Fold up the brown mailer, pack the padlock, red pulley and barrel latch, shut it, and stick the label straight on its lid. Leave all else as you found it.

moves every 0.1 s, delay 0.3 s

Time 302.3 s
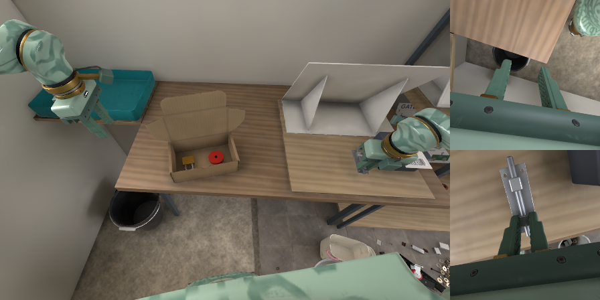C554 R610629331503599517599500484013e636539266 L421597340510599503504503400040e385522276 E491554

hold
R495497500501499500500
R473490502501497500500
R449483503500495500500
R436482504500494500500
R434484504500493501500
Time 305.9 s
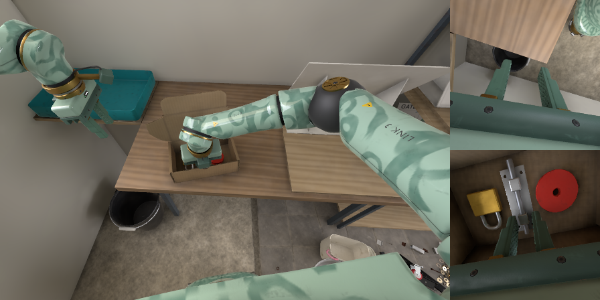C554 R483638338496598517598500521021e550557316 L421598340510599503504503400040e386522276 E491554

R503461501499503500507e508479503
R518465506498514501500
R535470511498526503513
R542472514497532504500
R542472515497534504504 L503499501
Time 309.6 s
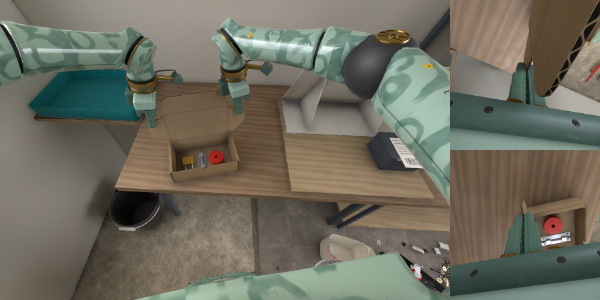C554 R511606366512599501521498402002e559540320 L447606353488599496521498402002e417527298 E491554

R499504490501532500500 L505503491500468501500
R498504490500532500500 L506503492500468501500
R497504490500533500500 L507503492500467501500
R495504489500533500500 L508503493500467501500
R494504490500533500500 L509503494500467500500
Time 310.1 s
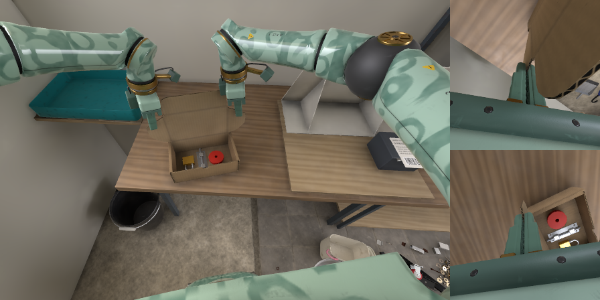C554 R512606364513599498491499400002e560541321 L448606350489599493550499413002e417527298 E491554

R493504491500533500500 L510503495499467500500
R492504492500532500500 L510503496499467500500
R491504492500532500500 L511503497499467501500
R490504493500532500500 L511503498499467501500
R490504494500533499500e498513498 L511503499499467500500
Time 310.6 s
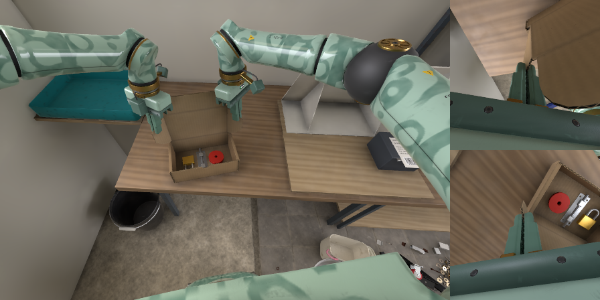C554 R510606359510599491436499423002e561544320 L452606346495599488590499456002e416528297 E491554

R489504495500533499500 L511503501500467500500
R490505495501530500500 L510504501501470501500
R494508491508518503500 L507507495508481502500
R499512486517506504500 L504511489517493504500
R501514483520501505500 L503514485521499505500
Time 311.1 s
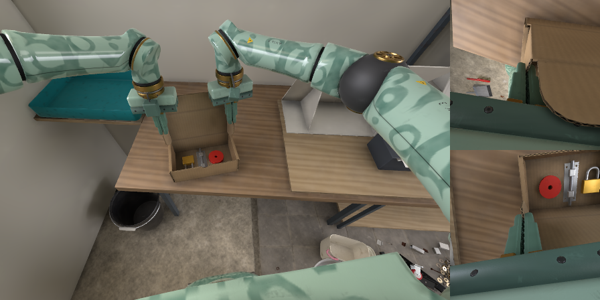C554 R505606356504599487404500473002e561548320 L457606346502599487599500515002e415530297 E491554

R501515484521500505500 L503515485521500505500e487493493
R501516486521499505500e527509492 L503516486520500504500
R501517486520499505500e521500495 L503517487520500504500
R501517487520499504500e515497497 L503517488519500505500
R501516488518499504500e506485502 L503516489517500504500
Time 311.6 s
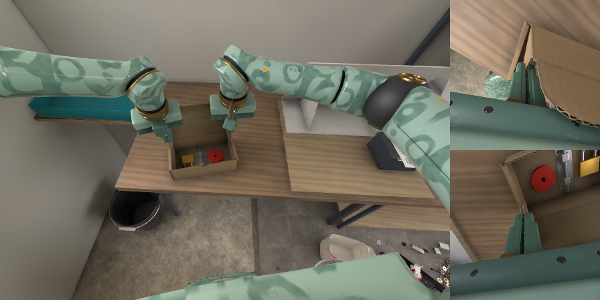C554 R505610350496598517401497490002e575556316 L460610341497598519595497531002e407527293 E491554

R501510491511499503500e500481505 L503510492510500502500
R500505495e498488503
hold
hold
R499501498499500500520
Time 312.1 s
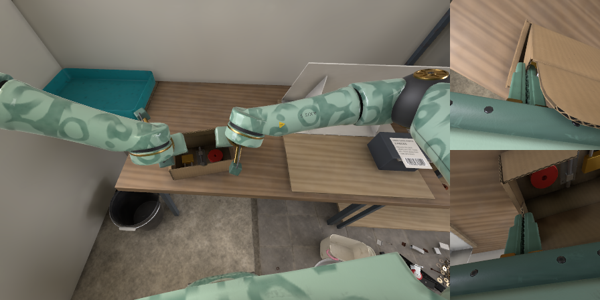C554 R506617345488585551401494487002e582552316 L461617335490585552595493529002e408530294 E491554

hold
hold
hold
R500498499
R502488493e501485503
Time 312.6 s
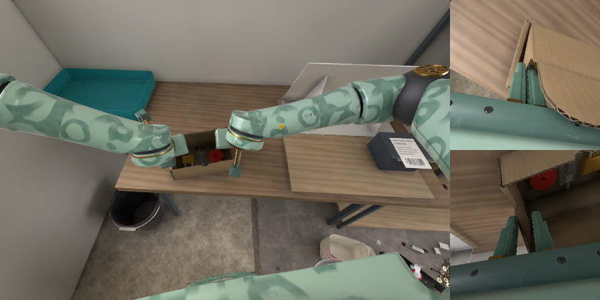C554 R506618344488586550401494488022e582551316 L461618335490585551596494529002e409530294 E491554

R505477487500500500497e505475503
R518476492499501501500e519478497
R530479501496503502509
R523471508491506505500
R506459511487510508520
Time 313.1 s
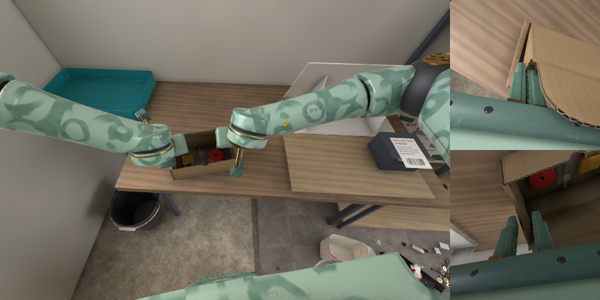C554 R507613341488586550401494487022e583545317 L461617335490585551596494529002e409529294 E491554

R493455510484513510500
R488461506483514510509
R481475498482516509500 L501502500500500500500
R473490490481518508510 L502501500
R467499486480519507500
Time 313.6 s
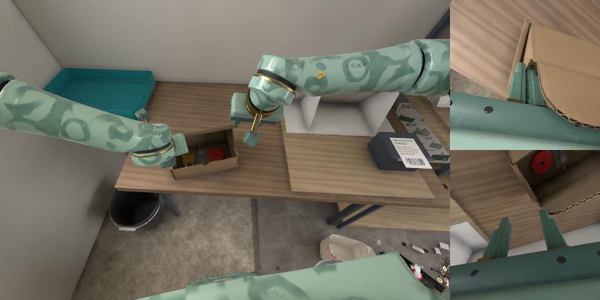C554 R514595344484592536402482503041e593537313 L461617335490585551595494529002e409529294 E491554

R464505484480517507500
R466516485482514506500
R475520491487512505492 L501501499498501502516
R484523494493507503500
R491523498 L501500497499502501500
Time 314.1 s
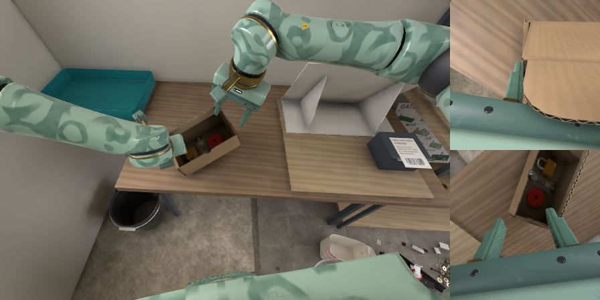C554 R501589340478597509412476542059e583539317 L461617335491585552595492530006e408530294 E491554

R497514499 L501487493
R500506497 L501476486500501501494
R503507490 L487479484500500500500
R505515483500500500506 L471489488499500499529
R504522479 L468498508491503496500e467495479
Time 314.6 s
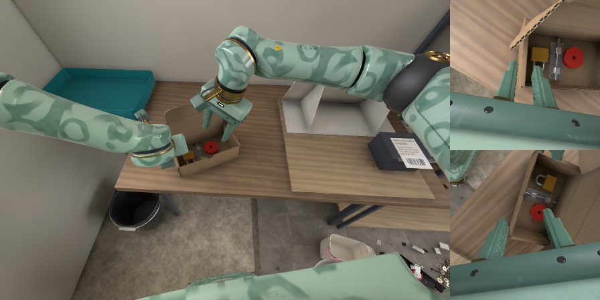C554 R494598338474597500419479555051e578547317 L462616334490586551595493530022e408528293 E491554

R505525478 L474502529483506491540e474499482
R507529479499500500503 L479502541479507488528e487503491
R505531482 L484501542479507488529e500512502
R504533485 L501503539482506489500e518517515
R503533487501500500500 L522507536486504491511e535520524
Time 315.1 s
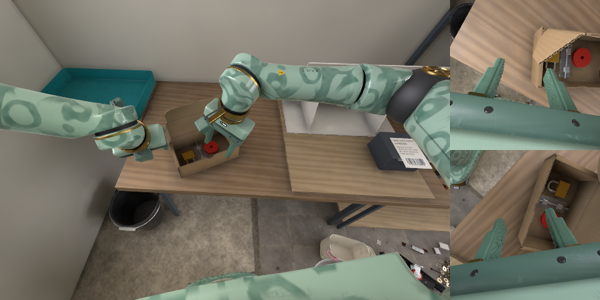C554 R496607330474597500419478554057e582552316 L450611335498592540596491526060e396524286 E491554

R501531483504500498500 L539510535489503494500e552524530
R500528477508500495500 L547512532491502497509e563528529
R499517483507500496500 L544512527493501498500
L536512520495501498500
R500501499 L530513517496501499500
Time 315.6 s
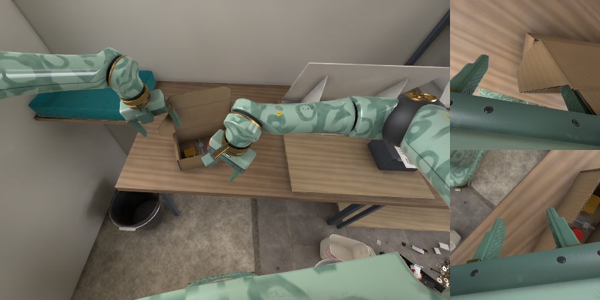C554 R498625321476597502419479554060e583562312 L454614356518598510596481521100e408533294 E491554

R500504501 L521522510497501500500
R500509501 L511532503
R500510502 L504532495
R499509504 L502527490
R498507505 L500515493
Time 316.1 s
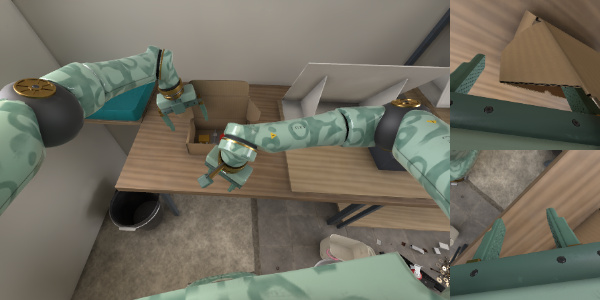C554 R497630317479597508418478553060e580565312 L472622367522598499596479521109e440549301 E491554

R499505505 L500504497500500500500
hold
R500499500
R501490493
R501479486499501500511e503488505
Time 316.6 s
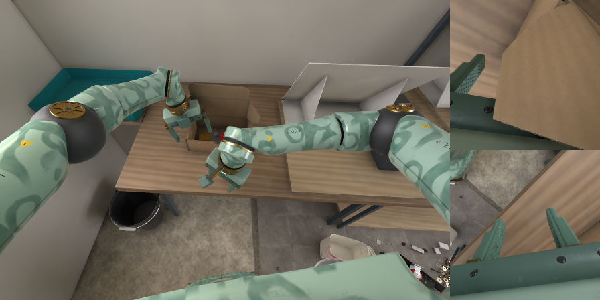C554 R497635319479598507418478553060e580567311 L474633364521598499596480521109e443555299 E491554

R489472491489501503500
R474470501478501506515
R466467508473501509500 L499500500
R468465509472502511525
R476463512475504515500
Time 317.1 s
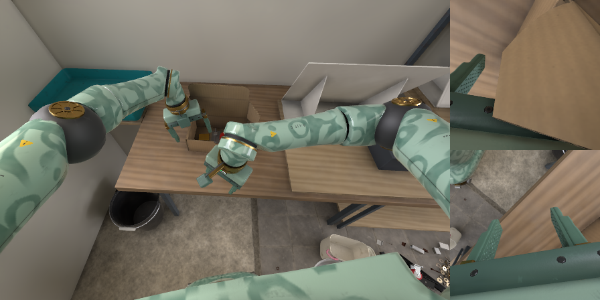C554 R496627316477597502419480555071e580564313 L474632364521598499596480521109e442555300 E491554

R485463515479506518500
R494476511487505513500
R498491505495503506500
hold
R500500499
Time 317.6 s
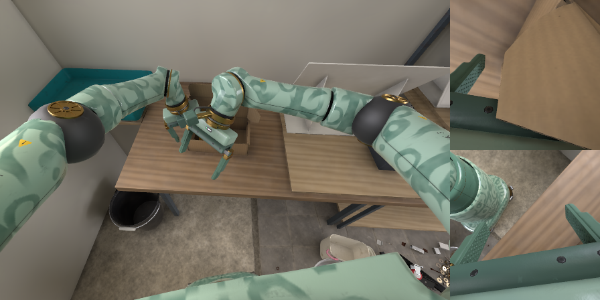C554 R482608322455580461425490565110e573564314 L473633364521598499596480521109e442555299 E491554

hold
hold
R501500500
R501501499 L501499500
hold
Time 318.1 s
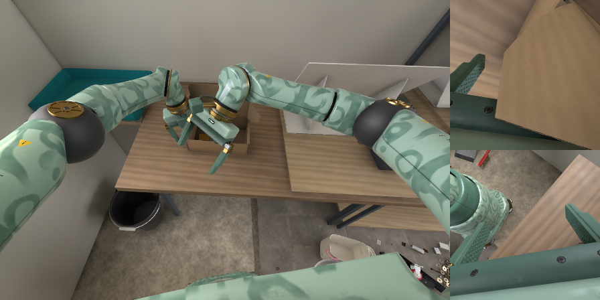C554 R481606323450576459427489568110e574565313 L473633364521598499596480521109e442555299 E491554

L501500499
hold
hold
R508495502506490498491 L495490492
R516492505511480496483 L491480484500500500493
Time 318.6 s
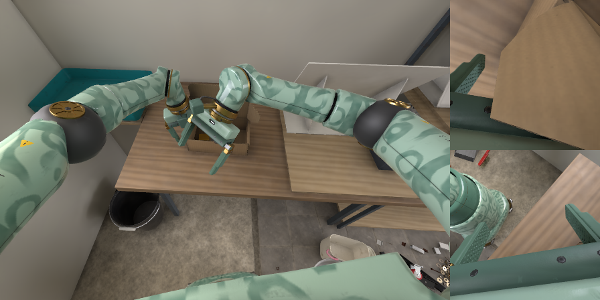C554 R481607323450576459427489568110e574565313 L474633364521598499596480521109e443555299 E491554

R520490507514475495500 L485472477501503501500
R521489507515474495491 L482468472502507503487
R523488508516473495500 L479464470504513506500
R522489509516473495491 L477461469505517509484
R522489510516473494500 L478461469506521511500
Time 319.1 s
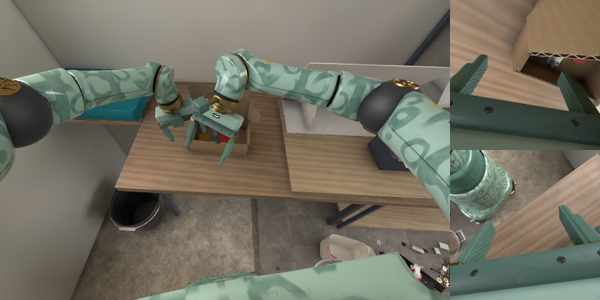C554 R488604325466585460411484542084e573557316 L470624357520598499597481518089e428546300 E491554

R521488509516473494491 L481461472507524512484
R521488510516473495500 L484460474508526513500
R521488511516474495492 L485460474508527514483
R520487511516473495500 L486460474508528515500
R519486510516473495491 L486460475509527515500
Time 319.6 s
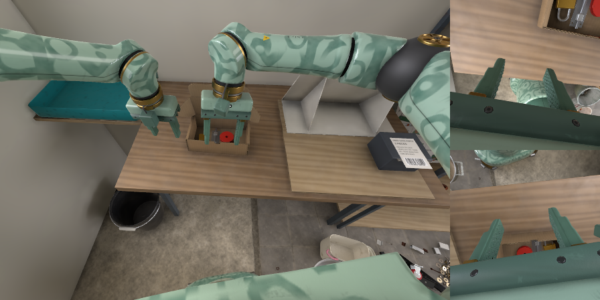C554 R499598330491597477401488489066e573541319 L459604342503600508598499481057e409522293 E491554

R519486511516473495500 L490471483506520511500e498468483
R519487511516474495491 L496487492e500485492
R518487512516473495500 Le502496499
R518487511515473495500
R512489507511481496500
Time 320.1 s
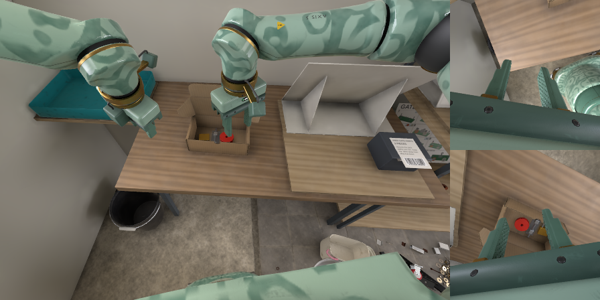C554 R510591336504600506419507442040e577528318 L452586331487596525579525444040e405502284 E491554

R505495502
hold
R500500500500500500500
hold
hold
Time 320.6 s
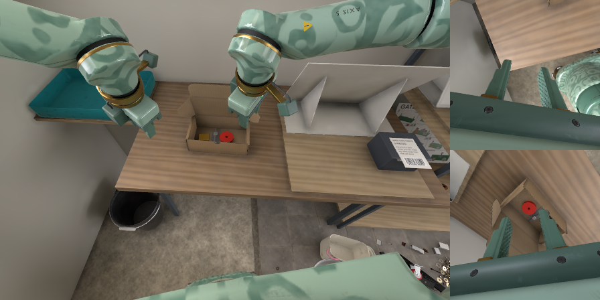C554 R516587340505596527442525423040e584520315 L452586331487596524579525444040e405501283 E491554

B501501498
B505503493
B510507487
B514510481
B517512476
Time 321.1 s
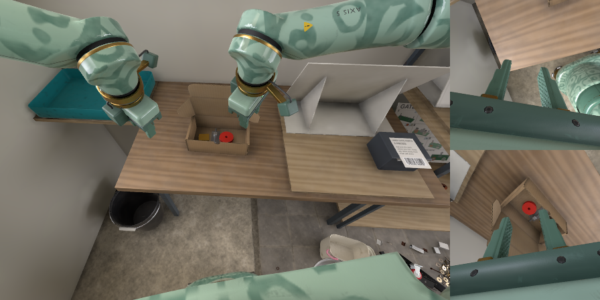C554 R516587340505596527442525423040e584520315 L452586331487596524579525444040e405501283 E491554

B520514472
B522515469
B524516467
B524516468
B523516468
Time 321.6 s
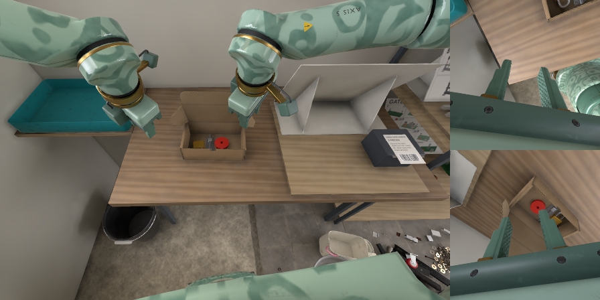C554 R516587340505596527442525423040e584520315 L452586331487596524579525444040e405501281 E491554

B522515470
B519514473
B516511477
B513509482
B509506489
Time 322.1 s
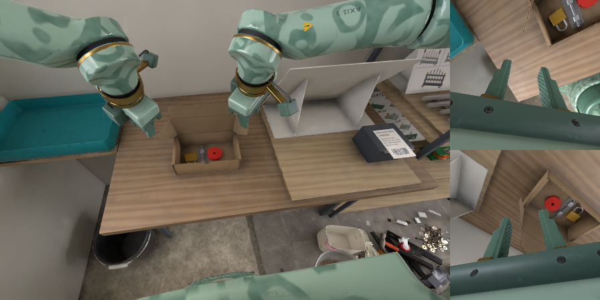C554 R516587340505596527442524423040e584520315 L452587331487596524579525444040e406501281 E491554

B504503495
hold
hold
hold
hold
